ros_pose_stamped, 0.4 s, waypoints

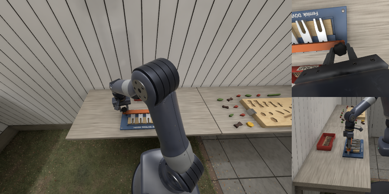R 423 293 90, 0 0 -100, -21 98 0, 38. Base. Camera 20 152 673, 66 -3 -75, -4 -100 0
pose: {position: {x: 0.4233, y: 0.2928, z: 0.0903}, orientation: {x: -0.104, y: 0.995, z: 0.000, w: 0.000}}
gripper: {position: 0.0384}
base: {forward: 0.0000, left: 0.0000, turn_left: 0.000}

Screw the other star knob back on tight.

pose: {position: {x: 0.4229, y: 0.2928, z: 0.0905}, orientation: {x: 0.372, y: 0.928, z: 0.000, w: 0.000}}
gripper: {position: 0.0284}
